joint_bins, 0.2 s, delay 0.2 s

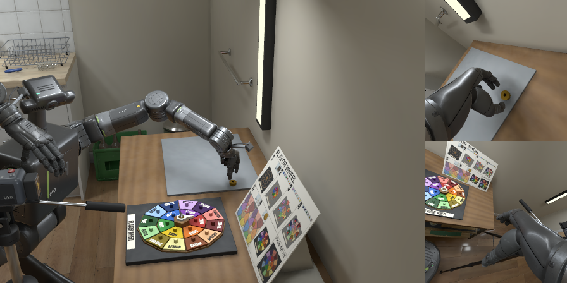R joints 165 64 -82 115 119 -115 58, 266 -274 393, -1 1 -100, 100 0 -1, 96, tips 15 -12 123, 21 106 124, 4 106 125, -13 107 122, -28 104 102. L joints 119 32 -126 64 83 -92 115, 626 385 66, -1 0 -100, -4 -100 0, 41, tips 15 -19 124, 23 -76 126, 6 -75 125, -10 -40 66, -21 -39 59. Torso joints 186. Base. Camera 1021 -1233 997, -25 87 -43, 96 28 -1

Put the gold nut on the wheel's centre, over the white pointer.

128 128 128 128 128 128 128 255 128 128 128 128 128 128 128 128 128 128 128 128 128 128 128 128 128 128 128 128 128 129 110 128 128 128 128 128 128 128 128 128 128 128 128 128 128 128 128 128 128 128
